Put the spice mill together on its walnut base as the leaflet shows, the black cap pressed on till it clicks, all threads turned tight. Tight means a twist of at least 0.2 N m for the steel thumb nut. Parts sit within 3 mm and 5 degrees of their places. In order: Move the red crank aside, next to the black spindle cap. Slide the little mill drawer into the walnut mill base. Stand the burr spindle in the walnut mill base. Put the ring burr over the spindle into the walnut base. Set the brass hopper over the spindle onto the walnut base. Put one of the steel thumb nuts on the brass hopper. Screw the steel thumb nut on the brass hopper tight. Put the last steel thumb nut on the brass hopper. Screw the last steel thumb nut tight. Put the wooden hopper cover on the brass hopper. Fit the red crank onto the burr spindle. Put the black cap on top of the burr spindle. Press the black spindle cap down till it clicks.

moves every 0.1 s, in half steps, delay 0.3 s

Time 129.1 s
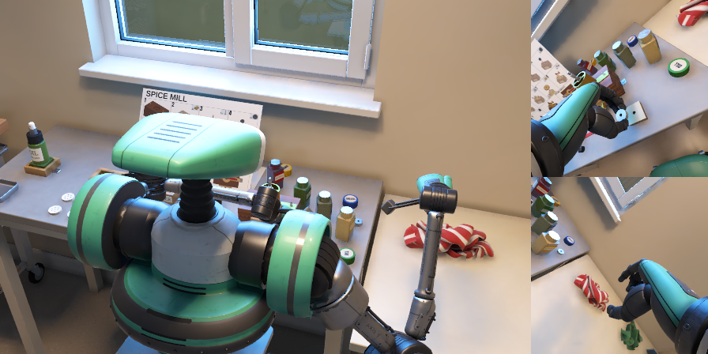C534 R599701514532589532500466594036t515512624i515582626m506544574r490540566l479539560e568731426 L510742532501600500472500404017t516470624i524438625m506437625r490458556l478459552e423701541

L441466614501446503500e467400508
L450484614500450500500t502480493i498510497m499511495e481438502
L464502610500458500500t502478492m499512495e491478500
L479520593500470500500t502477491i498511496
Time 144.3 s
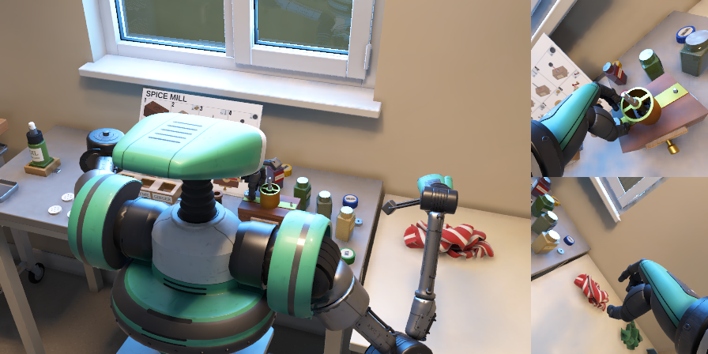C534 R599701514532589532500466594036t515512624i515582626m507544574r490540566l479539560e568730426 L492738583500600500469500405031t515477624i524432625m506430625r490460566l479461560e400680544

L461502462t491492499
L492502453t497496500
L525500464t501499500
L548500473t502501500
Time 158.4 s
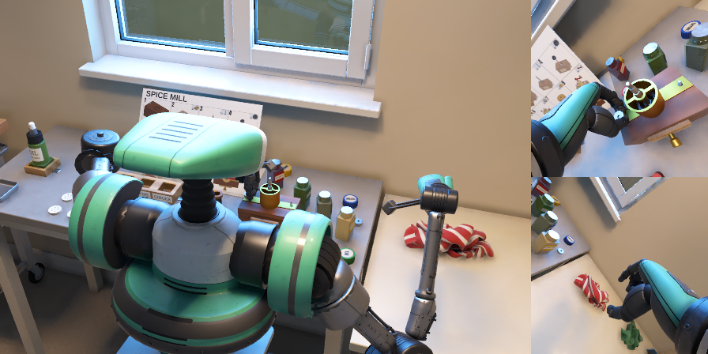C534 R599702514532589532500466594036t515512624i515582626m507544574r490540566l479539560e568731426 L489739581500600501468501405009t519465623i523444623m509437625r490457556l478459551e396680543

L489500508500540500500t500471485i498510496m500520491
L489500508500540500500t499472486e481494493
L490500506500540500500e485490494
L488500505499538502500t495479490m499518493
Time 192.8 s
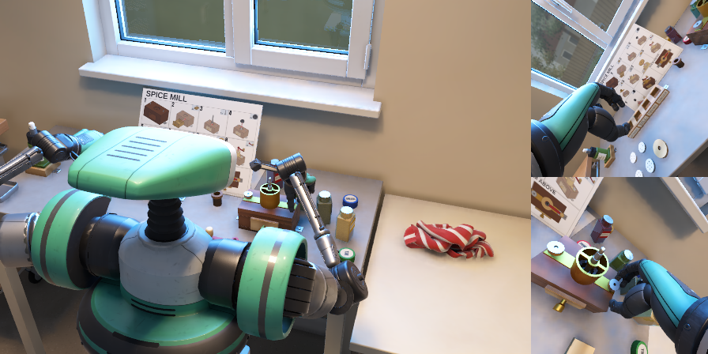C534 R521739566500600501530499595036t516523624i525578626m506572625r490540566l478540559e542723469 L387701567494589545444534424033t516477624i524430625m506429625r490460566l479461560e329675457

R454498519i500501500
R450498497t506504500i500501500e486500509
R455498470t508509500
R478500455
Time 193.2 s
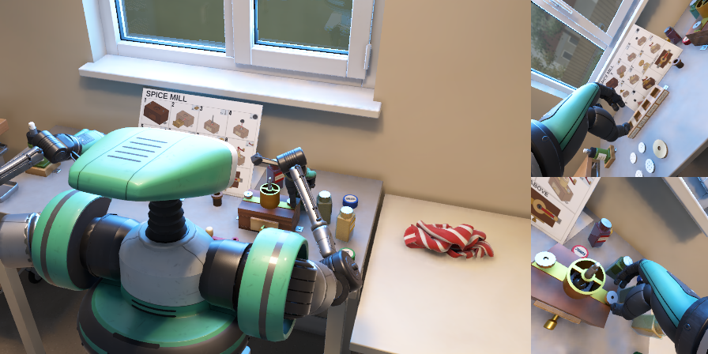C534 R521739573500600499531501595037t509517624i524569625m507570625r490540566l478540559e539720474 L387701567493589546444535425033t516477624i524430625m506429625r490460566l479461560e329675457

R510502458t500501500
R536500469
R555502476m498495499
R556504495m497488497
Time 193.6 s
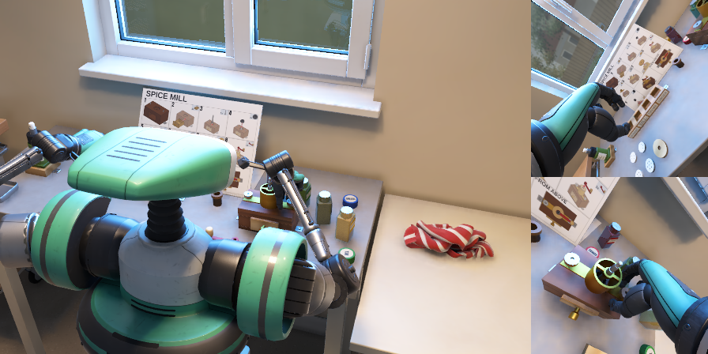C534 R513739569500600500531500595031t516524624i523570625m507570625r490540566l478540559e538722473 L387701567494589545444535424033t516477624i524430625m506429625r490460566l479461560e329675457

R550504526m498486497
R523500543i498491499m500496499
R491498543m500501500
R465500529i500499500m500503501
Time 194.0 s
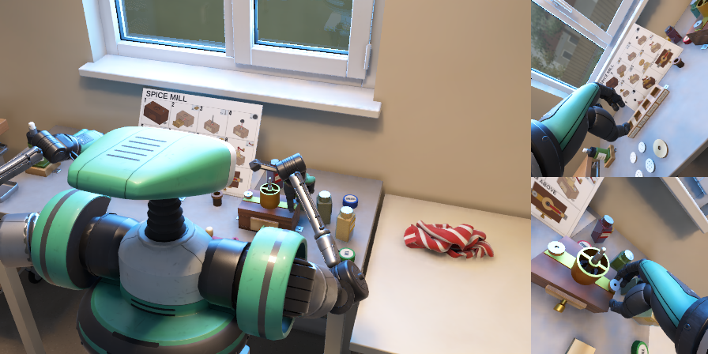C534 R522739566500600500530500595034t516524624i525575626m506570625r490540566l478540559e542723469 L387701567494589545444535424033t516477624i524430625m506429625r490460566l479461560e329675457

R454500519i500501500m500502501
R451498499
R455498470t508508500
R478500455
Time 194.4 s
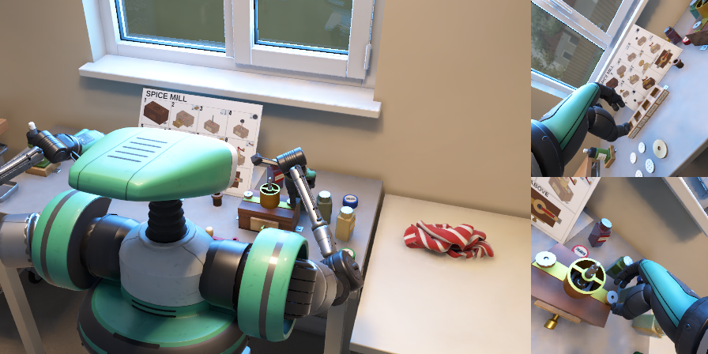C534 R520739573500600499531500595036t509518624i523569625m506570625r490540566l478540559e539720474 L387701567493589546444535425033t516477624i524430625m506429625r490460566l479461560e329675457

R509502457t500501500
R525500473
R523502482
Rm498489497
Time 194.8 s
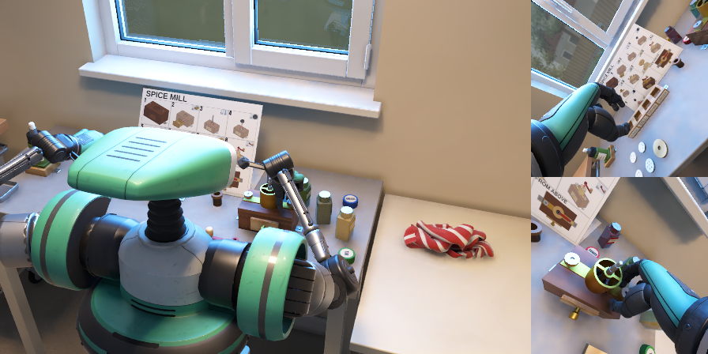C534 R513739568500600501531499595032t516524624i523570625m506573626r490540566l478540559e537722473 L387701567494589545444535424033t516477624i524430625m506429625r490460566l479461560e329675457

Rm498485496
Rm499483496
Rm499481495
R512502490m499480495
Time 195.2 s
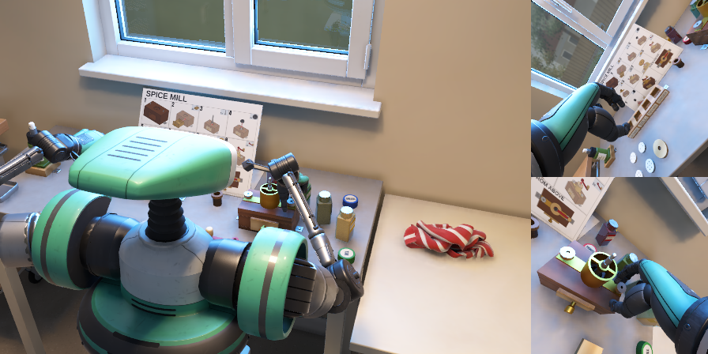C534 R516739566500600501530499595038t515524624i524571625m507581627r490540566l478540559e540723470 L387701567493589545444534424033t516477624i524430625m506429625r490460566l479461560e329675457

R532502485i499497500m499478494
R546504494m499477493
R544502520i498492499m500480493
R521500542i498489499m500499500
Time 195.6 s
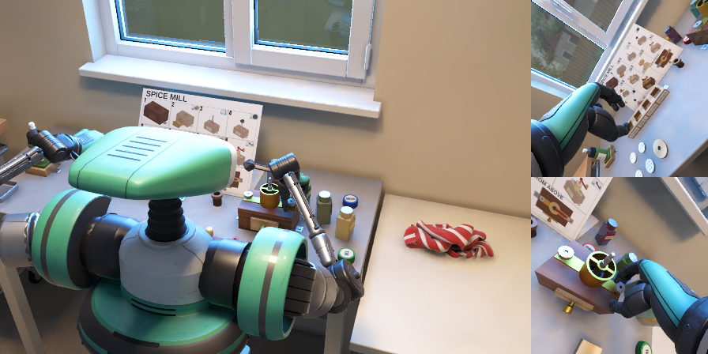C534 R517739566500600501530499595038t515523624i525574626m506579627r490540566l478540559e540723470 L387701567493589545444534424033t516477624i524430625m506429625r490460566l479461560e329675457

R492498546i500496499m500510504
R469502534i500501500m500512505
R457500518m500509503e480490521
R451500499t506504500i500502500
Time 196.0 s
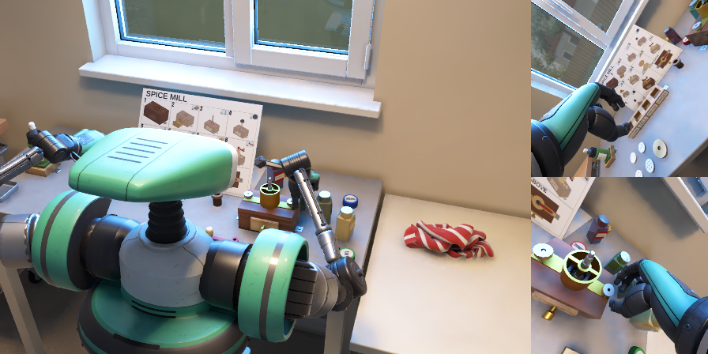C534 R524739569500600500531500595025t515523624i523569625m506557620r490540566l478540559e541721471 L387701566493589546444535425033t516477624i524430625m506429625r490460566l479461560e329675457

R454498472t509508500
R474500455t505507499
R507500456t501502500
R534500468t499500500
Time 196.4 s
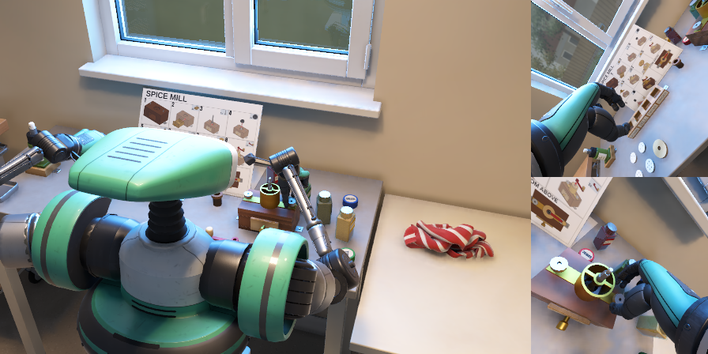C534 R515739573500600500531500595034t514521625i523570625m506570625r490540566l478540559e537719475 L387701566493589546444535425033t516477624i524430625m506429625r490460566l479461560e329675457

R553502476m500494498
R556502493t499499500m499488497
R549504523m499487497
R525502544i498491499m499495499
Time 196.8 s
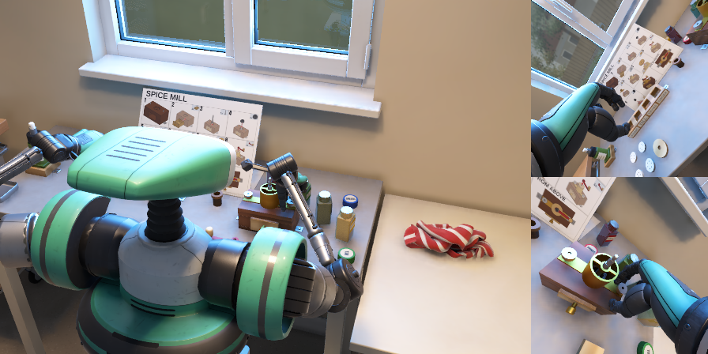C534 R516739566500600501530499595037t516524624i524572625m507581627r490540566l478540559e540723471 L386701567494589545444535424033t516477624i524430625m506429625r490460566l479461560e329675457

R493498544m500501501
R468498531i500499500
R455500517i500501500
R451500499m500501500
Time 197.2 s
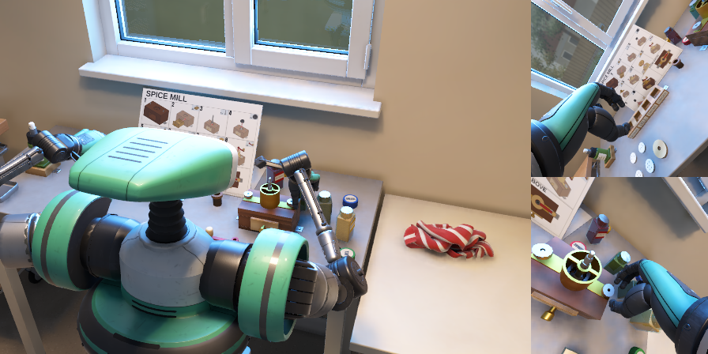C534 R524739571500600500531500595030t515523624i523570625m506568624r490540566l478540559e541721471 L387701566493589546444535425033t516477624i524430625m506429625r490460566l479461560e329675457

R453498474t508508500
R475500456
R507500456t501502500
R534500468t499500500
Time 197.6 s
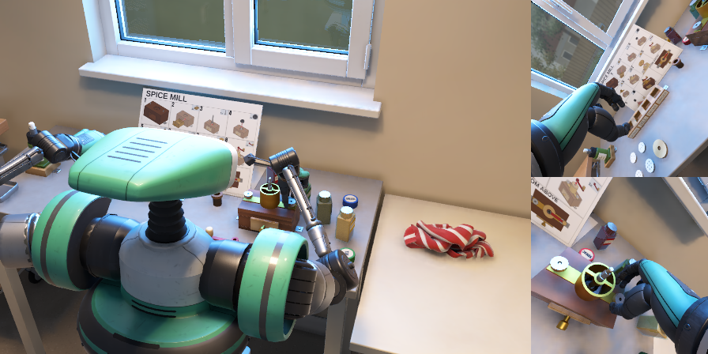C534 R517739573500600500531500595036t513519625i523570625m506570625r490540566l478540559e537720475 L387701566493589546444535425033t516477624i524430625m506429625r490460566l479461560e329675457

R553502476t499499500e535500475
R556504493m498488498
R549502523m498486497
R525502544i498490499m500495499
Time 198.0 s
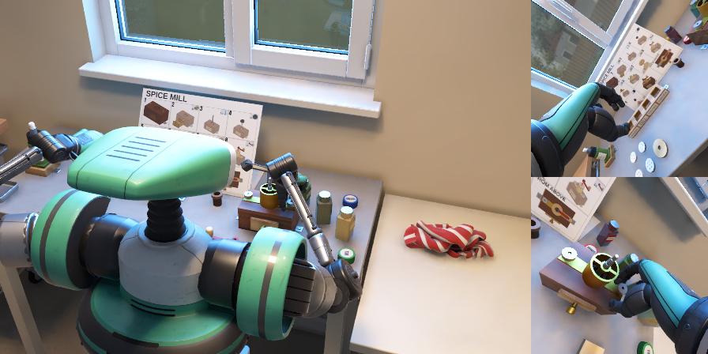C534 R516739566500600501530499595037t515524624i524572625m508581627r490540566l478540559e539723471 L386701567494589545444535424033t516477624i524430625m506429625r490460566l479461560e329675457

R495498545i499496500m500501500
R468500531i500499500
R455498517
R451498499t506504500i500501500
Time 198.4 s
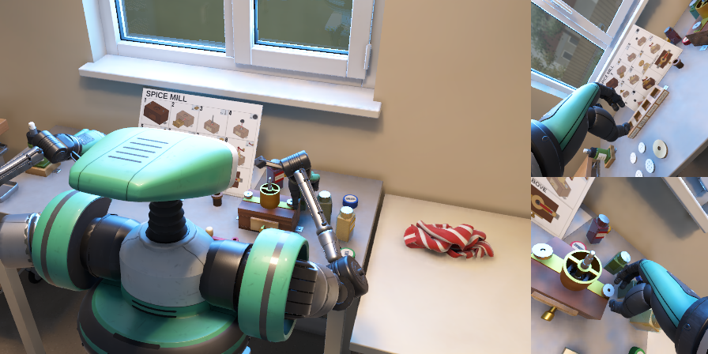C534 R524740571500600500531500595030t515523624i523570625m506568625r490540566l478540559e542721471 L387701566493589546444535425033t516477624i524430625m506429625r490460566l479461560e329675457

R455498474t508508499i500501500
R475500456t504506499
R507502456t500501500
R534500468
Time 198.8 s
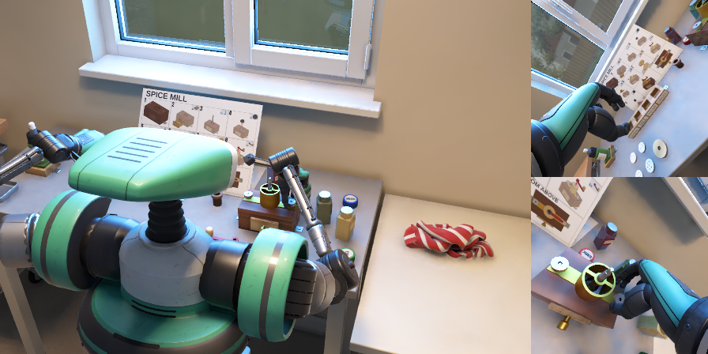C534 R517739573500600500531500595035t513519625i523570625m506570625r490540566l478540559e537720475 L387701566493589546444535425033t516477624i524430625m506429625r490460566l479461560e329675457

R553502476
R556504493m498488498
R549504523m499487497
R523502543i498490499m500496499
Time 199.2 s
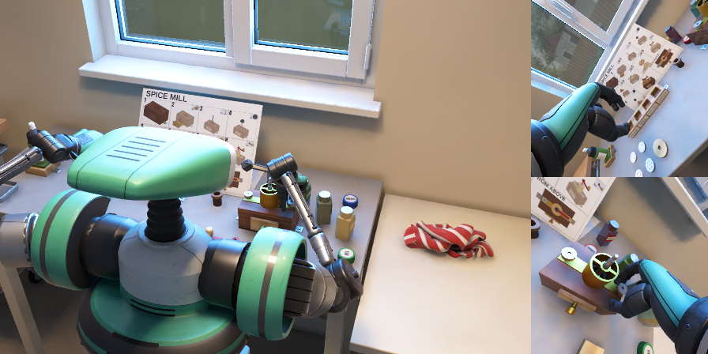C534 R516739566500600501530499595038t515524624i524572625m508581627r490540566l478540559e539723471 L386701567494589545444535424033t516477624i524430625m506429625r490460566l479461560e329675457

R492498546i499496500m500501500
R468500531i500499500
R456498520i500501500m500502501
R451498499t506504500
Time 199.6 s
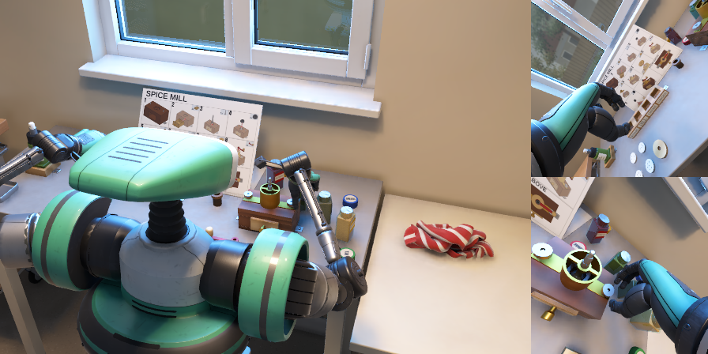C534 R524740570500600500531500595030t515523624i523570625m506568624r490540566l478540559e541721471 L387701566493589546444535425033t516477624i524430625m506429625r490460566l479461560e329675457

R453498474t509508500
R474502455
R507502456t500501500e524516472
R524500470e527506478
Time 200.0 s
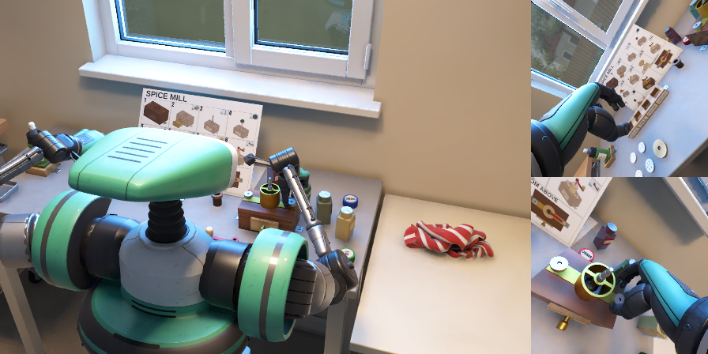C534 R516739572500600500531500595034t514521625i523570625m506570625r490540566l478540559e537720475 L387701566493589546444535425033t516477624i524430625m506429625r490460566l479461560e329675457

R524500483
Rm498488497
Rm498485496
R504502493i500499500m499483496
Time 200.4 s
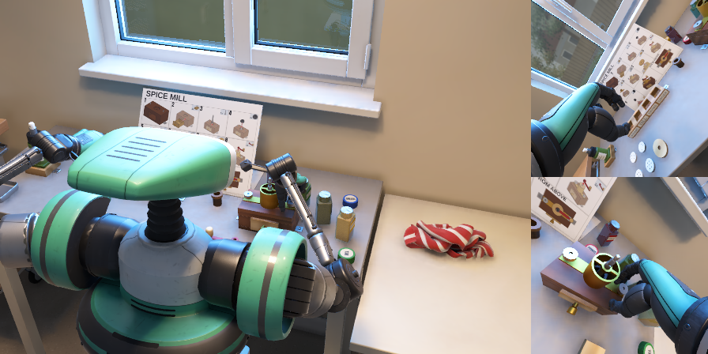C534 R515739566500600501530499595037t516524625i523570625m508581627r490540566l478540559e539723471 L386701567494589545444534424033t516477624i524430625m506429625r490460566l479461560e329675457

Rm499482495
R509502491i500498500m499480495
R528502485i499497500m499478494
R544502489m499477494
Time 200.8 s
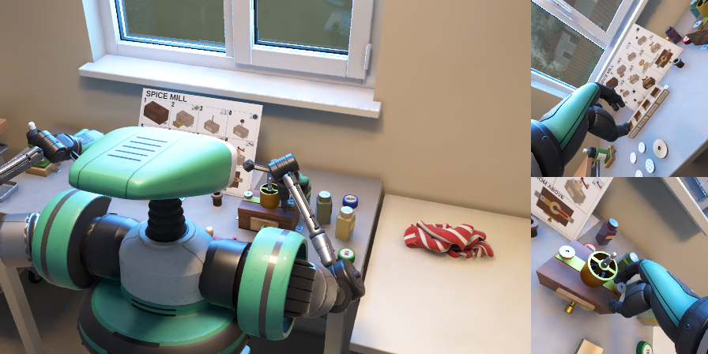C534 R516739566500600501530499595038t515523625i524572625m507581627r490540566l478540559e540723470 L387701567493589545444534424033t516477624i524430625m506429625r490460566l479461560e329675457

R544502516i498493499m500479493
R526502541i497489499m500496499
R499498546i499494499m501509503
R473500535i500500499m501513505
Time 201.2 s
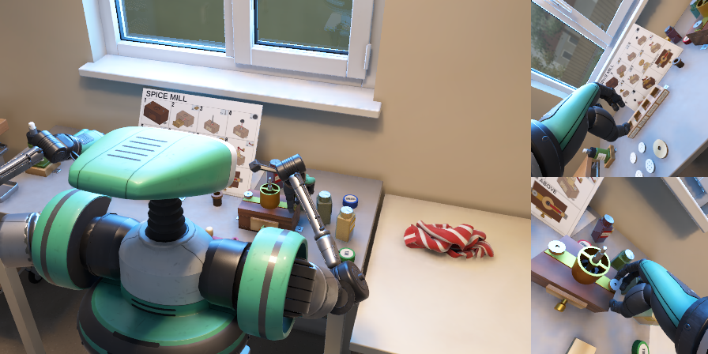C534 R520739565500600501530499595032t515523625i526578626m506564623r490540566l478540559e542723469 L387701567494589545444534424033t516477624i524430625m506429625r490460566l479461560e329675457

R458500521i501502500
R453498505m500505501
R451498477t510507500
R467500458t508508499i500501500
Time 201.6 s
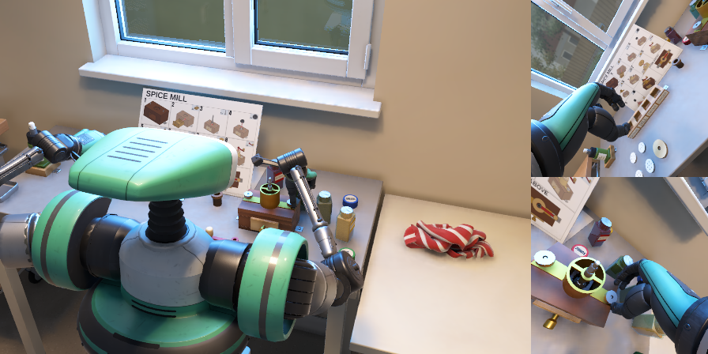C534 R522740572500600500531500595031t511520625i523568625m506566624r490540566l478540559e539720474 L387701567493589545444535425033t516477624i524430625m506429625r490460566l479461560e329675457

R499502454t501502500
R529500465
R549502474t498499500m499495499
R557502489t499499500m498489498
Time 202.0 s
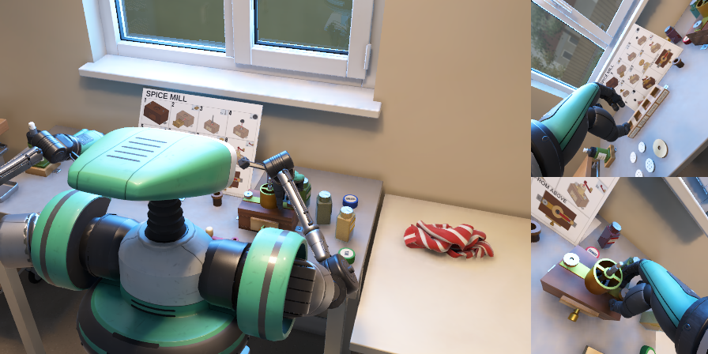C534 R513740568500600500531500595032t517524624i524570625m507572625r490540566l478540559e537722473 L387701567494589545444535424033t516477624i524430625m506429625r490460566l479461560e329675457

R552502518m497484497
R540500541i497493499m499488497
R502500544i498495500m500499500
R474500534i499499500m501503501
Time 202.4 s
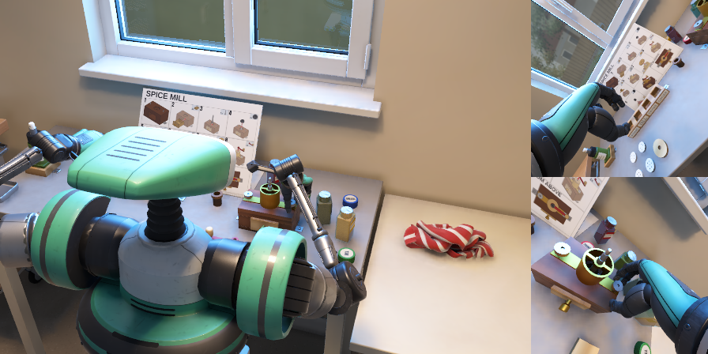C534 R520740566500600500530500595036t515524624i526577626m506573626r490540566l478540559e541724469 L386701567494589545444535424033t516477624i524430625m506429625r490460566l479461560e329675457

R455500522
R450498506
R450498479t511505500m500501500e494510495
R466498458t511508500e508518480
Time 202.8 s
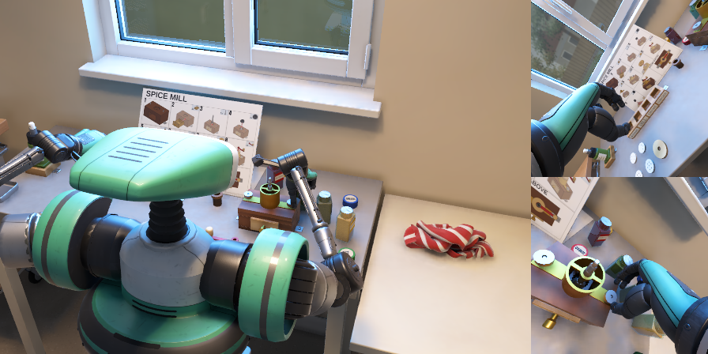C534 R521740573500600500531500595034t508520624i523570625m506569625r490540566l478540559e539720474 L387701567493589546444534425033t516477624i524430625m506429625r490460566l479461560e329675457

R499500454t503503500e520518470
R529500465t499500500e525512473
R551502475e529504474
R562502485m497491498
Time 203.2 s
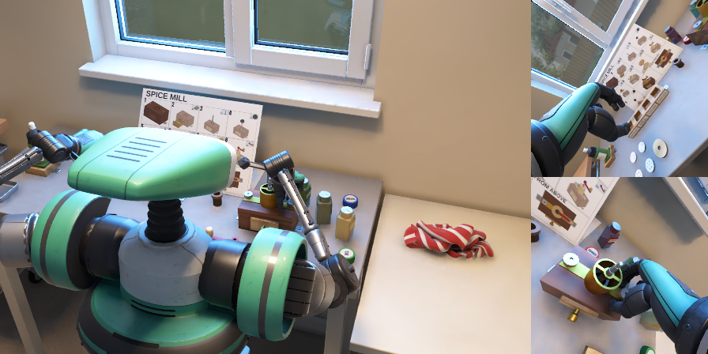C534 R513740568500600500531500595032t517524624i523570625m507571625r490540566l478540559e537722473 L386701567494589545444535424033t516477624i524430625m506429625r490460566l479461560e329675457

R553502502m496485497
R531502514498500499500m498486497
R501500521500488500500i498492499m499497500
R481500519500474500500i500497500m500502501
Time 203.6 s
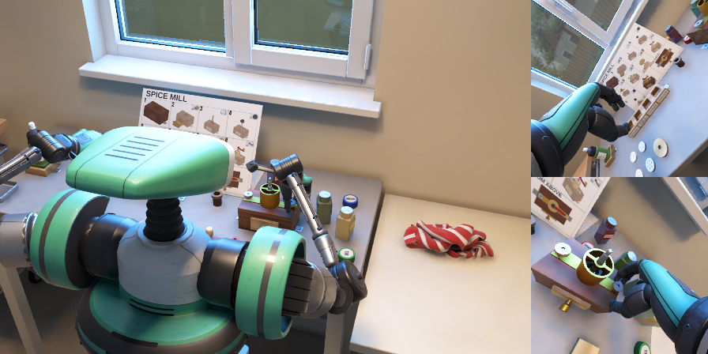C534 R520739566500600501529500596037t515523624i526578626m507574626r490540566l478540559e542723469 L386701567494589545444535424033t516477624i524430625m506429625r490460566l479461560e329675457

R475500514500452500500i501500500m501504501
R481500506498436499500
R496498500500428500500i500501500
R503498499502434501500
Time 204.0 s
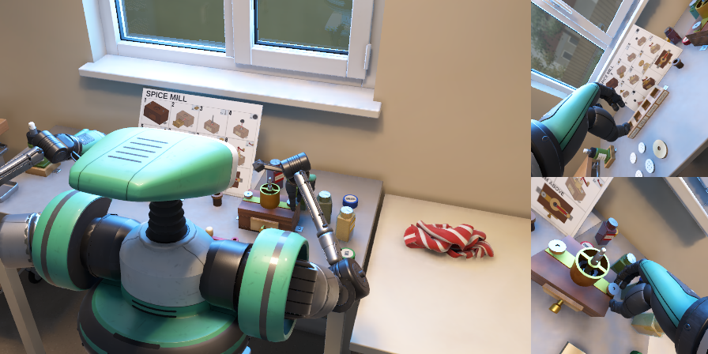C534 R520740569500600500518500598030t515523624i523569625m506568625r490540566l478540559e542721470 L387701567493589546444535425033t516477624i524430625m506429625r490460566l479461560e329675457

R503498499502460501500
hold
hold
hold
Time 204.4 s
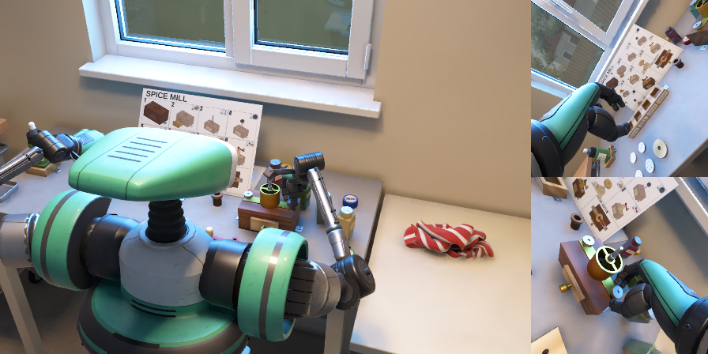C534 R519740569500600500473500596032t515523624i524570625m507570625r490540566l478540559e545719470 L387701567493589546444535425033t516477624i524430625m506429625r490460566l479461560e329675457

Rt500501500i500499500m500499500
Rt500507500i500493500m500493500
Rt500512500i500488500m500488500
Rt500507499i500497499m500497499
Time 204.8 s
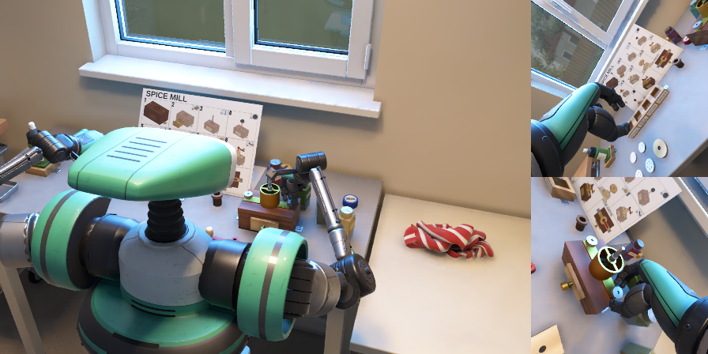C534 R519740569500600500471500596032t515523624i524570625m507570625r490540566l478540559e546719470 L387701567493589545444535424033t516477624i524430625m506429625r490460566l479461560e329675457

Rt502518494i499493497m499492496r500500498l501500498
Rt504532486i498486494m499486492r500500497
Rt505537482i497483493m499482491l501500497
Rt505535483i497483494r500500497
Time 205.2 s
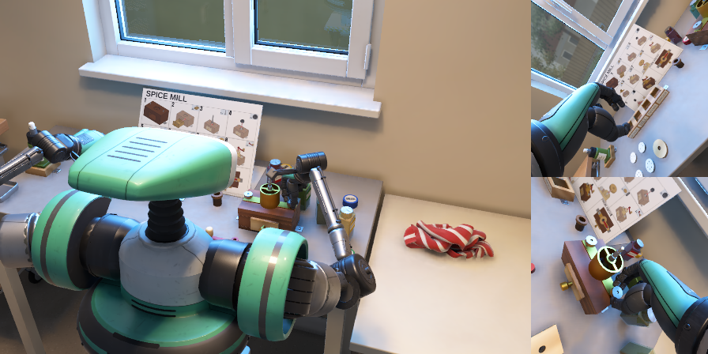C534 R519740569500600500471500596020t515529625i524564625m507565626r490540565l478540559e546719470 L387701567493589545444535424033t516477624i524430625m506429625r490460566l479461560e329675457

Rt505535483i497481494m499481492r500500497l500500498
Rl500500498
Ri497481493r500500497l500500498
R499498502500510500500
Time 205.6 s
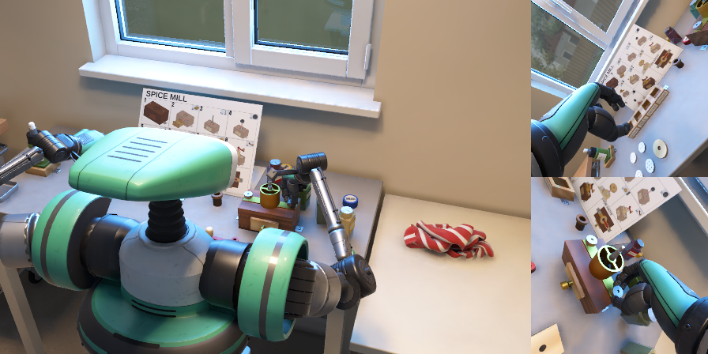C534 R519740569500600500471500596017t515532624i524564625m507564624r490540562l479540556e546719470 L387701567493589545444535425033t516477624i524430625m506429625r490460566l479461560e329675457

R499498502500524500500t506536482i496483493r500501497l500501498
R500498500500536500500
R500498500500540500500
R500498500500540500500t508535483r500501499l500501499
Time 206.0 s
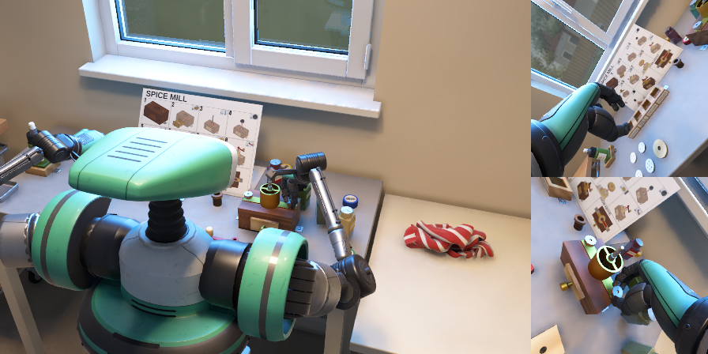C534 R519740569500600500473500596016t514532624i525562625m507563625r490540559l479540554e546719470 L387701567493589545444535425033t516477624i524430625m506429625r490460566l479461560e329675457

R500498500500540500500
R502498501500532500500t511535484i496486495m497481491l500501499
R504498500500522500500t508533484r499501499
R504498500501516498500
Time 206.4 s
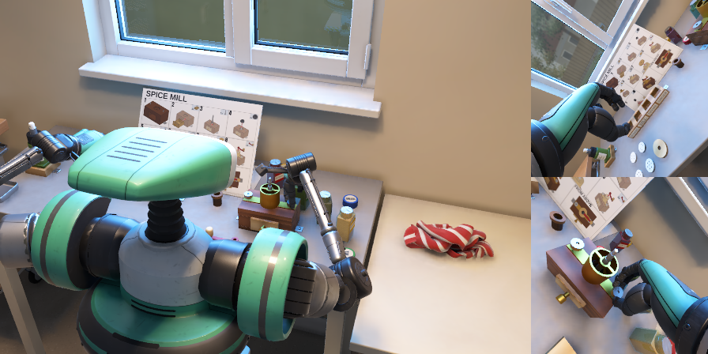C534 R518740569500600500501500600016t512532624i525561625m508564625r490541557l478541552e544721470 L387701567493589545444535424033t516477624i524430625m506429625r490460566l479461560e329675457

R507498499501516498500
R507498499498514499500
R507498499498514499500t505534484m499480490
R507498499500514500500
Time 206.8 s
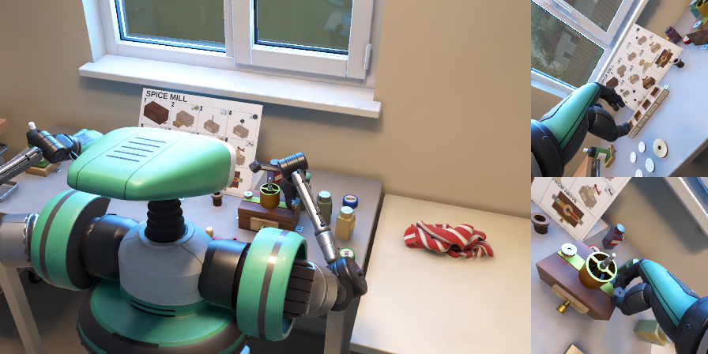C534 R518740569500600501516499599014t516533623i523560624m506564626r490542556l478542551e542721471 L387701567494589545444535424033t516477624i524430625m506429625r490460566l479461560e329675457

R501500498500496500500
hold
hold
hold
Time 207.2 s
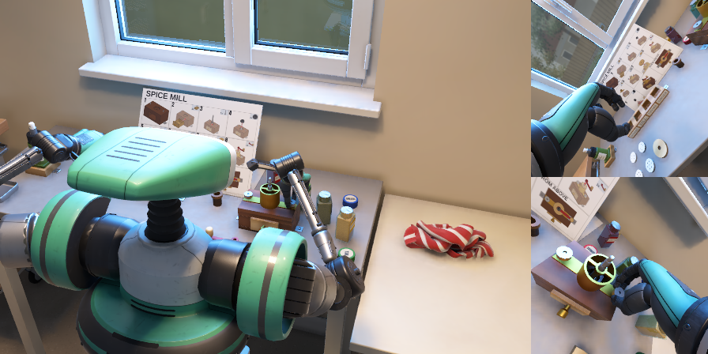C534 R517740570500600500524500597014t516533623i522560624m505565626r490542556l478542551e540722472 L387701567494589545444535424033t516477624i524430625m506429625r490460566l479461560e329675457

hold
Rt502521492i499492497m501487494
Rt500504499i500499499m500498499
Rt500499500i500501500m500501500
Rt500499500i500501500m499501500
R503500499t500498500i500501500m499501500
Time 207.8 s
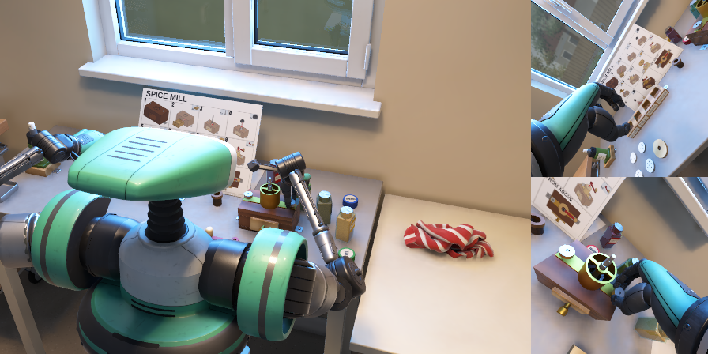C534 R517740569500600500519500598014t516533623i522560625m505565625r490542556l478542551e541722471 L387701567494589545444535424033t516477624i524430625m506429625r490460566l479461560e329675457

Rt500498500i500502500m500502500
Rt500492500i500508500m500507500r500499502l500499502
Rt500492500i500510500m501505499r500499504
Rt500494500i501506500m501502499r501497505l501498505
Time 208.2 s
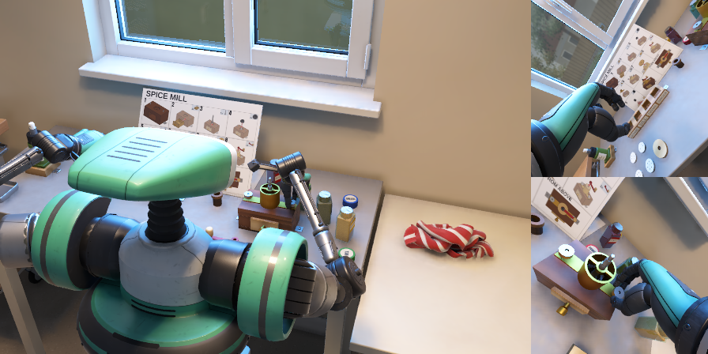C534 R518740569500600500520500598020t516530624i523563625m504567626r490542556l478542551e541722471 L387701567493589545444535425033t516477624i524430625m506429625r490460566l479461560e329675457

Rm501499500r500499506l500499504
Rl500500503
Rm501499500r500501503l500500502
Rr500500502
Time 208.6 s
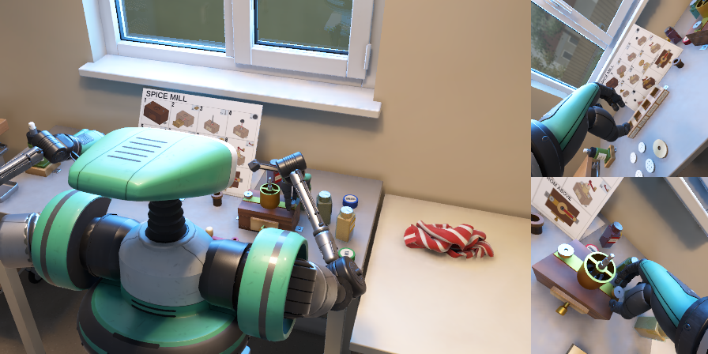C534 R518740569500600500520500598034t516523624i523572625m505572625r490541560l478541554e541722471 L387701567493589545444535425033t516477624i524430625m506429625r490460566l479461560e329675457

Rr500500502l501500501
Rl501500501
hold
Rl500499501
hold
R503498499500496500500
R506496501500490500500l501500501
R507496499500490500500
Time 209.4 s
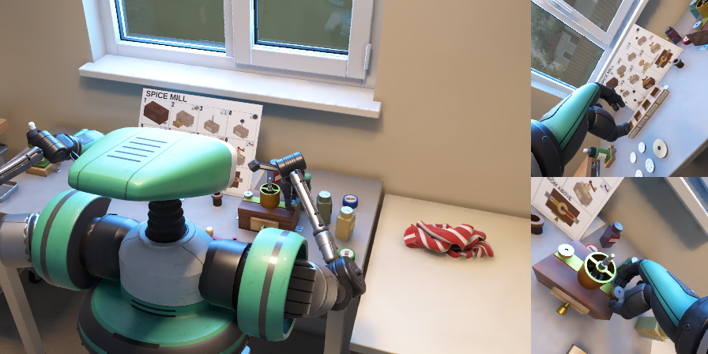C534 R518740569500600500520500598034t515522624i524571625m506571625r490540566l479540559e541722471 L387701567493589545444535424033t516477624i524430625m506429625r490460566l479461560e329675457

R504498500
hold
hold
hold
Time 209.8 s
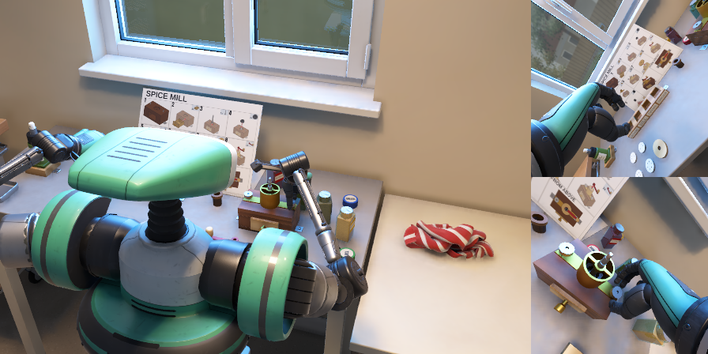C534 R519740569500600500514500599034t515522624i524571625m506571625r490540566l479539560e542721471 L387701567493589545444535425033t516477624i524430625m506429625r490460566l479461560e329675457

Rt500503500i500497500m500496500
Rt500509500i500492500m500490500
Rt500510500i500490500m500488500
Rt499510500i500490500m500495500
Rt500503499i499500500m500497498
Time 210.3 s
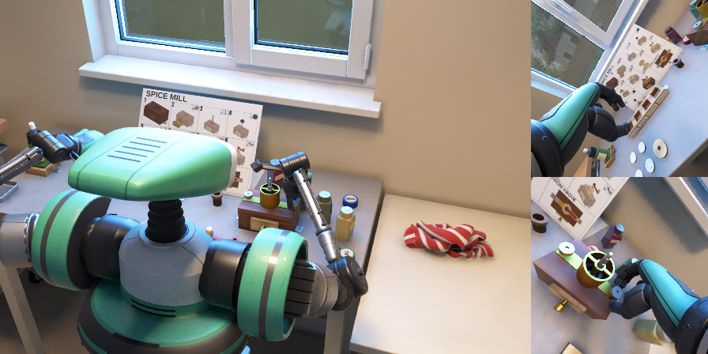C534 R519740569500600500514500599030t516524624i524570625m506569625r490540566l479539560e542721471 L387701567493589545444535424033t516477624i524430625m506429625r490460566l479461560e329675457

Rt502518493i498495497m499491494r500500497l500500498
Rt503525489i498491495m499487493
Rt502523491i499490496r500500497l501500497
Rt502524491i499489497m499485494r500500497l501500497
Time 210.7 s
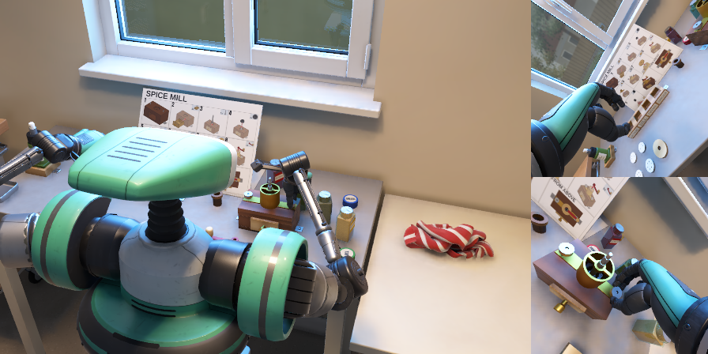C534 R519739569500600500514500599019t515529624i524563625m507564626r490540566l479539560e542721471 L387701567493589545444535424033t516477624i524430625m506429625r490460566l479461560e329675457

hold
Rr500500497l500500498
Rr500500497l500500498
R501498498500504500500
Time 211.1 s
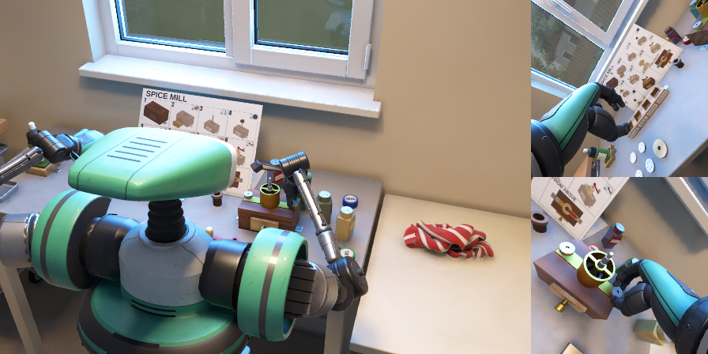C534 R519740569500600500514500599016t516531623i524562624m506563625r490540562l479539556e542721471 L387701567493589545444535424033t516477624i524430625m506429625r490460566l479461560e329675457

R501498498500518500500r500501497l500501498
R500498500500532500500
R500498500500538500500t503528489i498488496m500483493l500501498
R501498498500538500500t504532486i497486495m500481492r500501499
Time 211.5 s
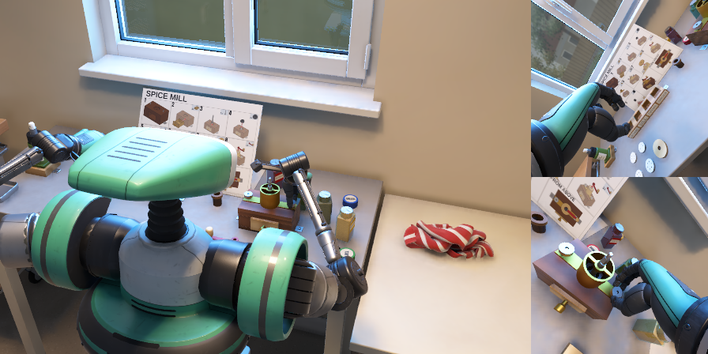C534 R519740569500600500516500599016t516531623i524562624m506563625r490540559l479539554e542721471 L387701567493589545444535424033t516477624i524430625m506429625r490460566l479461560e329675457

R501498498500538500500t506535483i497485494m499479490l500501499
R501498498500538500500r500501499
R503498499500538500500t509534484r499501499e492486516
R503498499500538500500i496484494m504482491r499501499e502476519
